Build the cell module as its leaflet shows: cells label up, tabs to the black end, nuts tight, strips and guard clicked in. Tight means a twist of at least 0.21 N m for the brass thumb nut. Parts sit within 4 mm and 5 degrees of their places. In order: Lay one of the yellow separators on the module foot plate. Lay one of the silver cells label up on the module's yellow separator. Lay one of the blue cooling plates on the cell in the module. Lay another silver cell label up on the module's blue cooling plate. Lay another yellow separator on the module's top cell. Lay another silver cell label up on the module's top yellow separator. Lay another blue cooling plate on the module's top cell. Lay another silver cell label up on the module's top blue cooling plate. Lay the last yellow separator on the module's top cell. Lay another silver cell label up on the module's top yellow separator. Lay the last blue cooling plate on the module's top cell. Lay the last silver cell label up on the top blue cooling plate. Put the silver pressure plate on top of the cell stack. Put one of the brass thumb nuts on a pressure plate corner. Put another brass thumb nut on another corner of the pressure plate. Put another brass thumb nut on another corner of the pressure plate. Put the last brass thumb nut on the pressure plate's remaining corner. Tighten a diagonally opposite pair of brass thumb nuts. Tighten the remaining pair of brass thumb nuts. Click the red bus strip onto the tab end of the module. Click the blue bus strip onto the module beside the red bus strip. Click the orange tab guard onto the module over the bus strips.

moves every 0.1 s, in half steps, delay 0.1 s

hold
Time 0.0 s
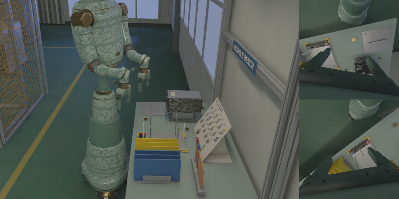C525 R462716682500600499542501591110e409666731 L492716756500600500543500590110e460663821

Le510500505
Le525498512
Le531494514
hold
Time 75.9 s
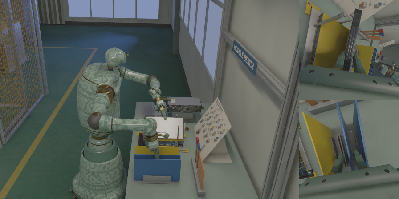C525 R518754596526597499500499400034e431700602 L532747691535566433499429430057e508718800

hold
hold
hold
hold
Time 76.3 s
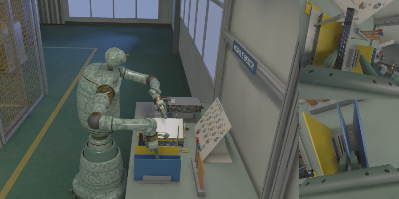C525 R518754596526597499500499400005e431700602 L532747691535565432499428430066e508718800

hold
L498510502502500500500
L497534508510500501500
R498484500 L499550512516500499500
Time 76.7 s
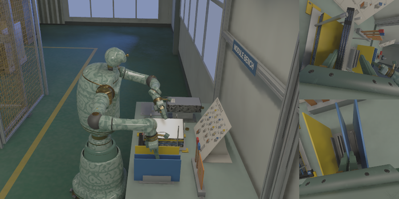C525 R518754596526597499500499400005e431700602 L532750692534567435500431428067e508719800

R498460500 L499556510516500499500
R498432504 L499552512516500499500
R497414510 L497544516514500499500e500498498
R495398516502500496500 L497530522508500501500
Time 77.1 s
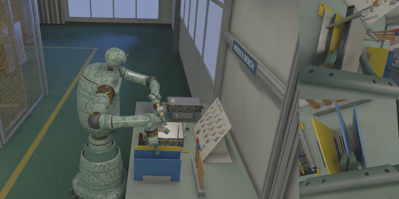C525 R517742596524597499500499400005e432699602 L532762695535575443499440420066e507720799

R493392520 L498514524
R491392519 L499500522
R491394519 L499486520
R492406536506500496500 L497466518
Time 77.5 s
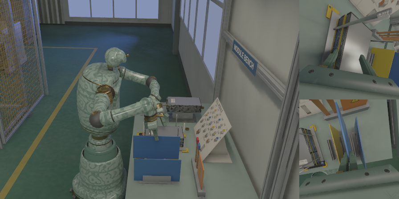C525 R515720600525597500500500400005e435697603 L532763700534575444499440420066e507720803

R494426564514500497500 L499444518
R500450586522500497500 L499422514
R514470599530500498500 L499408514
R525484604532500498500 L514410525502502502500
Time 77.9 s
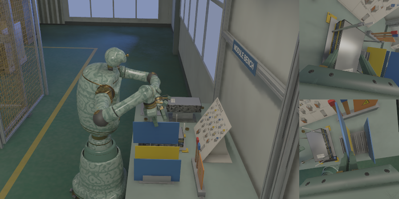C525 R516709617527595516500516401005e440696603 L532747703535575444500441420066e509711806

R537490603534500500500 L535426540503506508500
R546490601534498500500e540496505 L555452556505508514500
R544490599534498500500e540494505 L568482567505510516500
R536492601532500498500 L574496571505512516500
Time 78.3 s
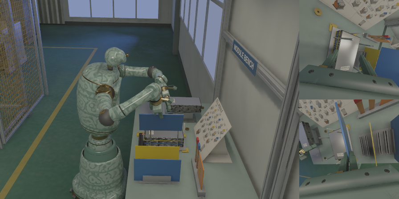C525 R525708639526588540500541409005e448695604 L543737714524580445500443418066e509703813

R529498604530500498500 L576500571507512518500
R519504605528500500500 L576500571507512516500
R509512603524500502500 L576500571507510516500
R504524594522498499500 L570506569505510514500
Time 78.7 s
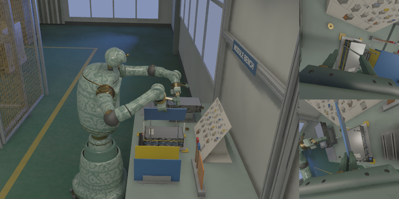C525 R530711662527578556499558419005e454697606 L560737730508585447500447415066e509701814

R503540582518498499500 L562518564505510512500
R500558562514498501500 L547530555503506508500
R498570538 L527544542502502504500
R497572520504500500500 L514544537502500500500
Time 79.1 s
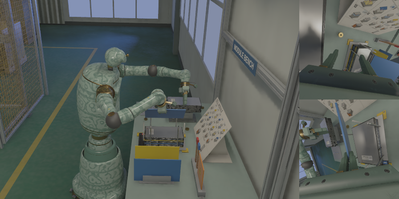C525 R530724676526573564500566425005e455702606 L570744742499586449500449414066e510701810

R497566510 L506524538
R498548506 L501506542
R498518504 L499500542
R498500502 L499500544
